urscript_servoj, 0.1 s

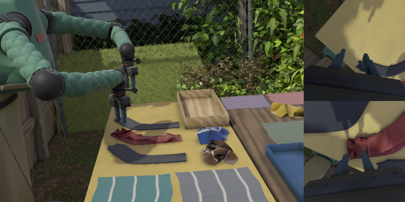R joints 60 57 -88 127 64 -81 27, 545 -214 74, -2 1 -100, 70 -71 -2, 36. L joints 71 52 -92 128 70 -84 118, 560 169 142, 0 1 -100, 64 -77 -1, 50. Torso joints 788. Base. Camera 821 -2072 679, -6 96 -27, 100 4 -8
servoj([1.0504, 0.9875, -1.5335, 2.2113, 1.1178, -1.4183, 0.4694]) # right
rq_move(172) # right
servoj([1.2415, 0.9044, -1.6087, 2.2401, 1.2209, -1.4745, 2.0561]) # left
rq_move(139) # left
set_torso([0.788])
set_base([0.000, 0.000, 0.0000])

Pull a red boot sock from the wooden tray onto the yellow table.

servoj([1.0491, 0.9627, -1.5601, 2.2474, 1.0063, -1.4729, 0.5392]) # right
